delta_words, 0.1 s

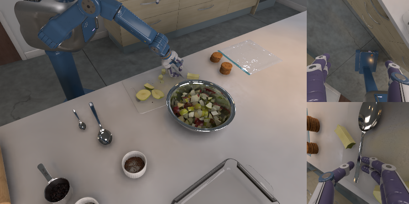R 142 708 850, 48 85 20, -65 50 -57, 16, tips 0 -17 146, 12 16 146, -12 15 147. L 47 474 1250, 0 100 0, -23 0 -97, 126, tips 0 75 145, 12 -74 147, -12 -74 147. Camera 736, 1 75 66, 100 -1 0

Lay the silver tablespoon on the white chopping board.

R left 4 up 5 near 2 open 4t500500500i500500500m500508502 L near 1 tipaway 0
